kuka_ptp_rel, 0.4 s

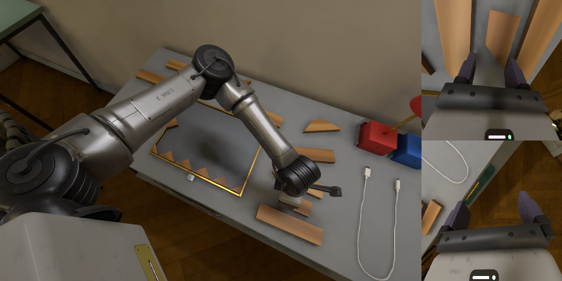R joints 20 78 -27 135 -127 78 61, 415 -385 165, 48 -7 -88, -16 -99 0, 94. L joints 80 22 -106 106 -112 61 32, 462 2 46, 13 -22 -97, -85 -53 0, 57. Torso joints 282. Base. Head 56 63. Camera 195 52 651, 25 37 -89, 83 -56 0

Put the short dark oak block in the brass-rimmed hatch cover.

R: PTP_REL {A1 -0.10, A2 0.13, A3 0.01, A4 0.20, A5 0.03, A6 -0.01, A7 0.18}
L: PTP_REL {A1 1.56, A2 -6.05, A3 1.24, A4 -5.94, A5 4.22, A6 0.78, A7 -1.60}
